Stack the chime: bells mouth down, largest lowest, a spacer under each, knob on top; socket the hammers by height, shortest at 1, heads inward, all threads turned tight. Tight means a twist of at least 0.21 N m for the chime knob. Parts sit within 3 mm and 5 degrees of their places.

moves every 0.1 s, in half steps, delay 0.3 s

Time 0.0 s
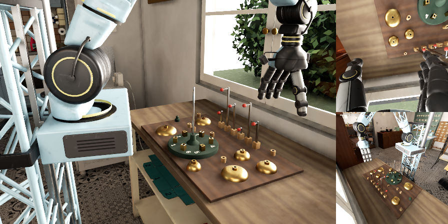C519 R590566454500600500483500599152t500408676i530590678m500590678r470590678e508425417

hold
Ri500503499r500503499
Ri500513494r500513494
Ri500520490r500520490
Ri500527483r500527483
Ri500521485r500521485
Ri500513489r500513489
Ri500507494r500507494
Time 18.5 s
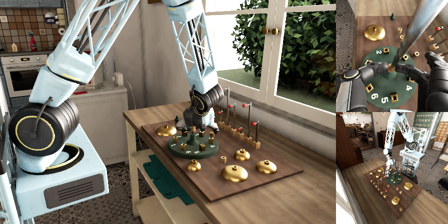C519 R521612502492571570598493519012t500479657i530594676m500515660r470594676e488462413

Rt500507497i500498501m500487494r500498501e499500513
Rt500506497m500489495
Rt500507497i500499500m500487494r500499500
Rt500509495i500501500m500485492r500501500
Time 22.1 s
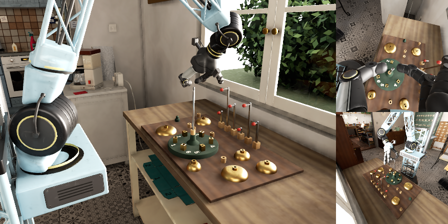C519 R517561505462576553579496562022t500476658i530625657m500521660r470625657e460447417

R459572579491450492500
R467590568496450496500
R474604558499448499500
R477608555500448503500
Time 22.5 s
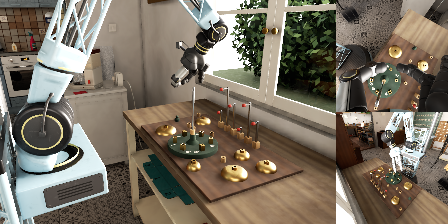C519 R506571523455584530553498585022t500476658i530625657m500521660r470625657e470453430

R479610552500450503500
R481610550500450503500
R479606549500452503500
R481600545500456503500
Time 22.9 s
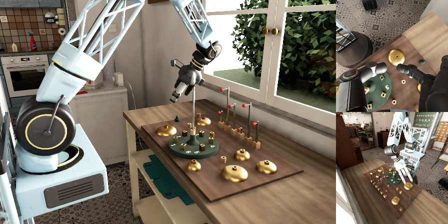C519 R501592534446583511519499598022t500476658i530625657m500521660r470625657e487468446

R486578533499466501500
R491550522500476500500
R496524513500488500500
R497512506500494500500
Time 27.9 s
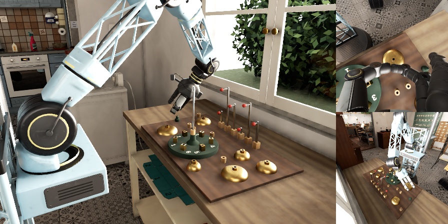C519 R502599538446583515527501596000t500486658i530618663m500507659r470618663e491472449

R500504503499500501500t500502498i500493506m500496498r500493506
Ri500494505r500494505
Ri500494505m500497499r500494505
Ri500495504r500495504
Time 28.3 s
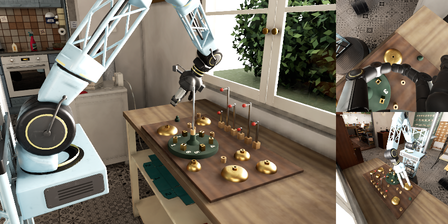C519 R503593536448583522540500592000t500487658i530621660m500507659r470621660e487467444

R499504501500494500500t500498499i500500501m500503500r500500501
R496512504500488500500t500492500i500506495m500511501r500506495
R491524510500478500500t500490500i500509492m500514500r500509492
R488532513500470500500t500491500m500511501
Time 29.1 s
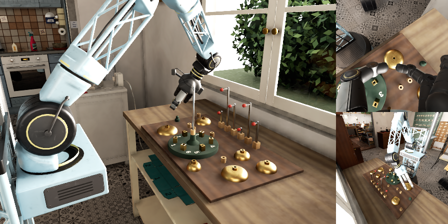C519 R501599539445583511521501598020t500477658i530624657m500520660r470624657e492474450

R492554520501464501500
R495548517501468501500
R496534513500476500500
R496520507500486500500
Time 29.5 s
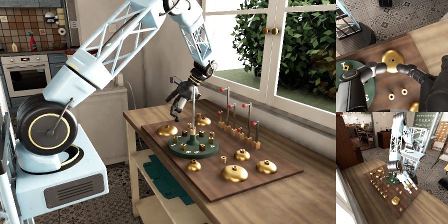C519 R499610542443582497494500600022t500476658i530624657m500521660r470624657e498485461

R497510503500494500500
R500506500500498500500
hold
R500500500
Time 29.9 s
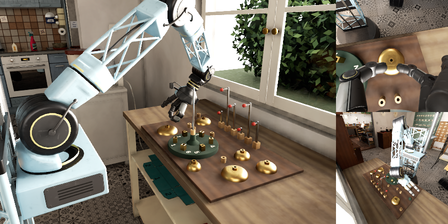C519 R498615544443582490482500598022t500476658i530624657m500521660r470624657e499491466

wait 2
R494508500
R489516498
R480526495500498500500
R480530495
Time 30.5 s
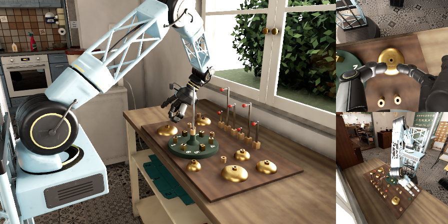C519 R498616544443582490482500598022t500476658i530624657m500521660r470624657e500491466

R481526497
R489518498
R494508497
R499504499
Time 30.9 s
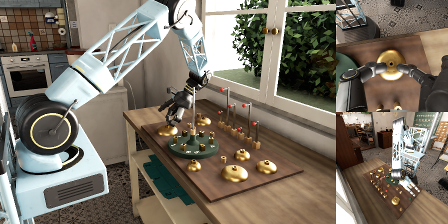C519 R494621543443582489481500598022t500476658i530624657m500521660r470624657e500492467

R500502500
hold
hold
R499500499
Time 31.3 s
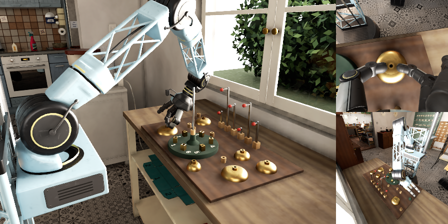C519 R493623543444582489481500598022t500476658i530624657m500521660r470624657e500493468

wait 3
R500502500t500504500m500496500
R499504499t500506500m500495500
Rm500495500
Rt500504500m500495500
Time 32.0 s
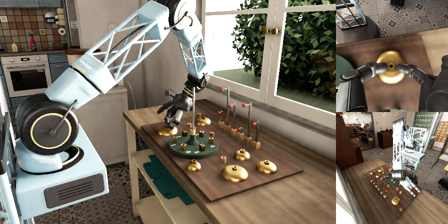C519 R493623543444582489481500598020t500477658i530624657m500521660r470624657e500493468

Rt500498500m500495500
Rm500495500
Rt500501499m500498499
Rt500503498i500497503m500496497r500497503
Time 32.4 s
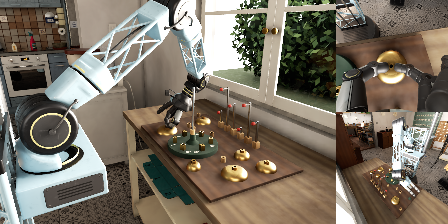C519 R493623543444582489481500598010t500481658i530624657m500515660r470624657e500493468

Ri500496504r500496504
Rt500504499i500495504m500495497r500495504
R501498499i500492506m500494497r500492506
R500496500t500505499i500492506m500493497r500492506
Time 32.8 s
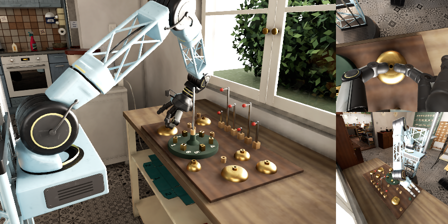C519 R493623543444582489481500598010t500480657i530622659m500514660r470622659e500493468

R500494500t500504499i500492506r500492506
R500494500t500504498i500492505r500492505
R500494500i500492505m500492496r500492505
R500492500t500505497i500492505m500491495r500492505
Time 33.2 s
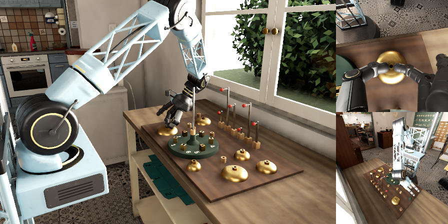C519 R493623543444582489481500598009t500481658i530613666m500514661r470613666e500493468

R500490500t500506496i500492505m500490494r500492505
R500490500t500507496i500492504m500489494r500492504
R500490500t500508496i500492504m500488493r500492504
R500490500t500509495m500486492
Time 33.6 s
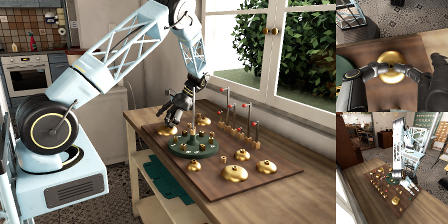C519 R493622543444582489481500598009t500481658i530604672m500513661r470604672e500492467

Rt500510495
Ri500498501r500498501
Rm500485492
hold
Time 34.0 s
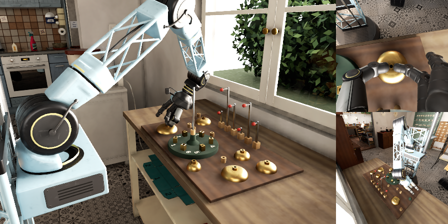C519 R493620543444582489481500598009t500481659i530596676m500513661r470596676e499491467

R501496499
R506492500
R508486500500502500500
R516472501499506499500
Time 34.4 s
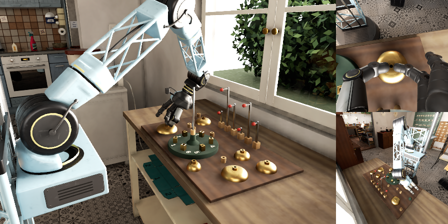C519 R493620543444582489481500598008t500482659i530595676m500513661r470595676e499491467

R521458498499516499500
R525440490499532499500
R527428479499548499500
R526414469499560499500
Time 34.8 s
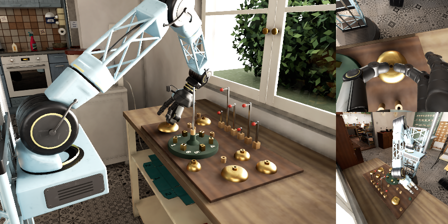C519 R496615543444582491486501599008t500481659i530595676m500513661r470595676e498489465

R524406462499568499500
R524404457497570500500
R522402455499568501500
R521406457499566501500
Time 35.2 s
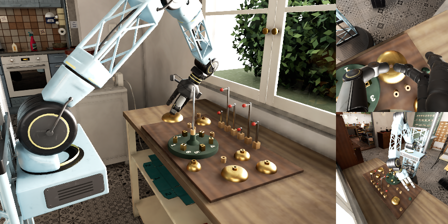C519 R501600539445583512525502597008t500482659i530595676m500513661r470595676e492473450

R521406457497564500500
R521406454497564500500
R521406451499564501500
R521406448500564503500
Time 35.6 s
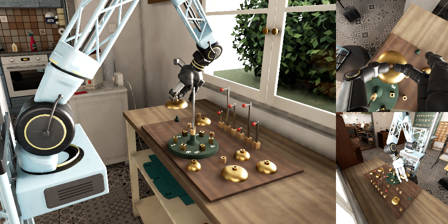C519 R505581530457583535566503575008t500482659i530595676m500513661r470595676e475457434

R521410451500560503500
R517422458499552501500
R512444470499538501500
R506466481500524500500
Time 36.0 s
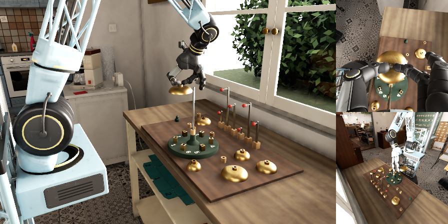C519 R510563521475583550592505539008t500482659i530595676m500513661r470595676e453445422

R505484491
R504492496500504500500
R503496497
hold
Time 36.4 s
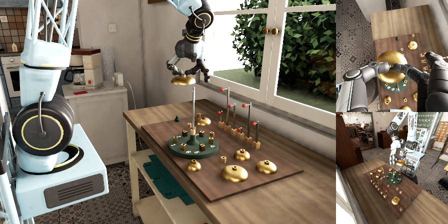C519 R512554517485583554598505519008t500482659i530595676m500513661r470595676e441442418

hold
hold
hold
hold
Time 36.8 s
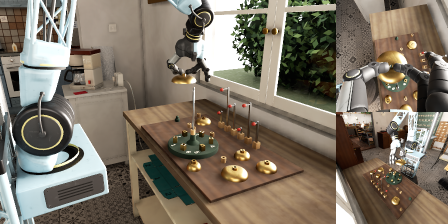C519 R512554516485583554598505519008t500482659i530595676m500513661r470595676e441442418

hold
R504498493
R508498483
R516498468
R522498458500500497500
R528498449
R529500445
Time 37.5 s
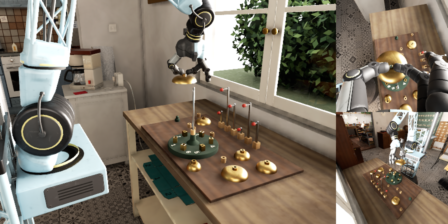C519 R513554514485583554598505519008t500482659i530595676m500513661r470595676e441442418

R526510454
R520520467499500499500
R509526481
R504524490
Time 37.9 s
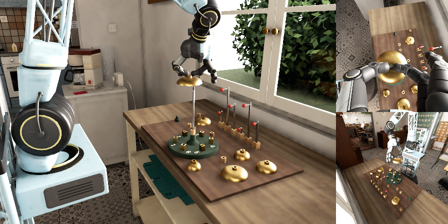C519 R518554506486583554598504519008t500482659i530595676m500513661r470595676e441441416

R503522494
R503518497
R499512499
R499506499
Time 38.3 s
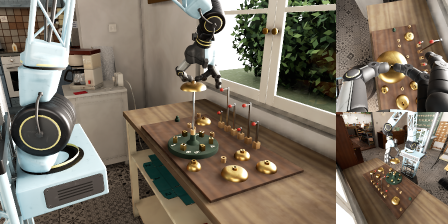C519 R521559501487583554598504519008t500482659i530595676m500513661r470595676e444442416

R500502500
hold
R500500500
hold
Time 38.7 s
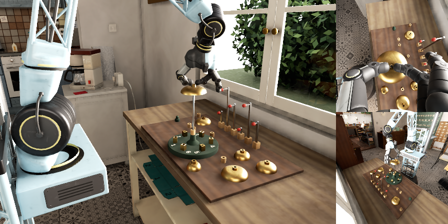C519 R521562501487583553598504519008t500482659i530595676m500513661r470595676e445442416

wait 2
R500502500
R500510500
R500528500
R499548499
R499568499
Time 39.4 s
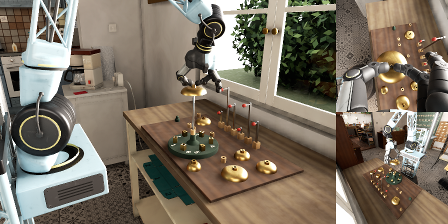C519 R521563501487584553598503519008t500482659i530595676m500513661r470595676e446442416

R500578500503500500500
R499584499507500498500
R500584497513500495500
R498584496518502495500
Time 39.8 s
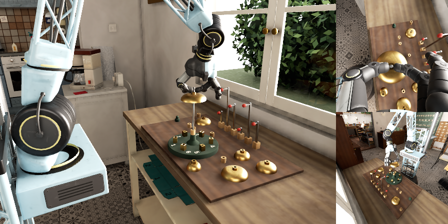C519 R521573501487583553598504519008t500482659i530595676m500513661r470595676e453445418

R498580496522502493500
R498578496521500495500
R498572496515500495500
R500560497
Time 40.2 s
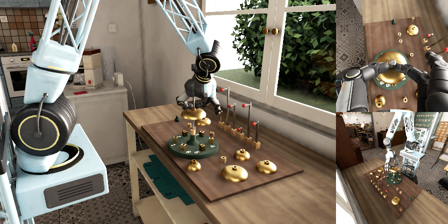C519 R521590500489578561598499519008t500482659i530595676m500513661r470595676e467450416

R499544499504500498500
R499528499
R499518499
R499508499
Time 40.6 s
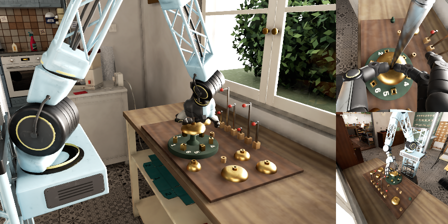C519 R521604500491573568598495518008t500482659i530595676m500513662r470595676e481457413

hold
R501502499
hold
hold
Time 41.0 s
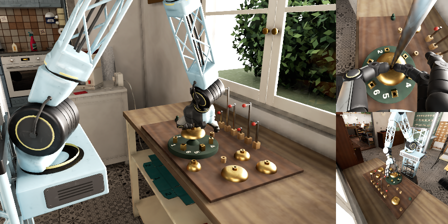C519 R521607500491572569598494519008t500482659i530595676m500514662r470595676e483458413

R500504497t500505497m500492496
R500502497t500501500m500499500
R500502497t500499500m500501500
hold
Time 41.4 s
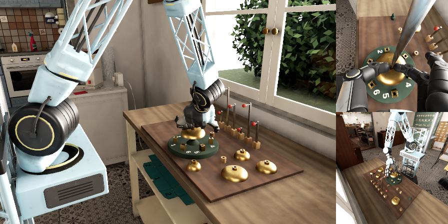C519 R521607500491572569598495519008t500482659i530595676m500514662r470595676e483458413

Rt500498500m500502500
Rt500498500
Rt500495500i500502499m500506500r500502499
Rt500492500i500515492m500509499r500515492
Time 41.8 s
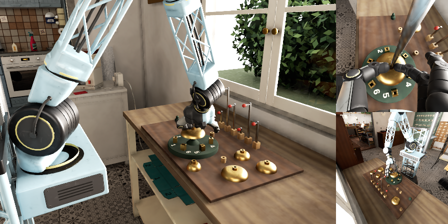C519 R521607500491572569598494519010t500481658i530595676m500515662r470595676e483458413

Rt500490499i500520489m500510498r500520489
Rt500494500i500519488r500519488
Ri500514489m500503499r500514489
Ri500510492r500510492
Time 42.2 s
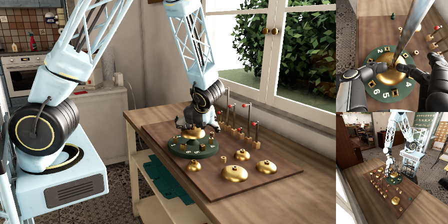C519 R521607500491572569598495519026t500474658i530608670m500523661r470608670e483458413

Ri500507494r500507494
R500496497t500501500e495498509
R501492496e488494513
R502482486i500501499r500501499e478486507
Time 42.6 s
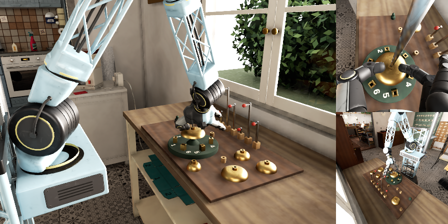C519 R521607500491572569598494519032t500471658i530623658m500526660r470623658e483458413

R505470477
R504452490500498500500
R498440517497498500500
R493430546496496499500
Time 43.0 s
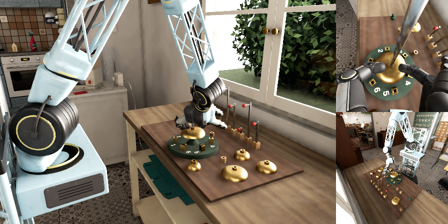C519 R522604497491572569598494519031t500472658i530624657m500526660r470624657e479456414

R487422561496496499500
R489418571497496497500
R489418577497496497500
R489420580496496499500
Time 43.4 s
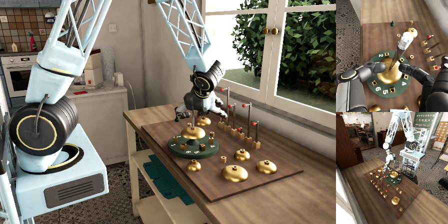C519 R520591504490574567598494521031t500472658i530624657m500526660r470624657e467450417

R489426583496496499500
R491444590494498497500
R493466597496500496500
R498492602496502496500
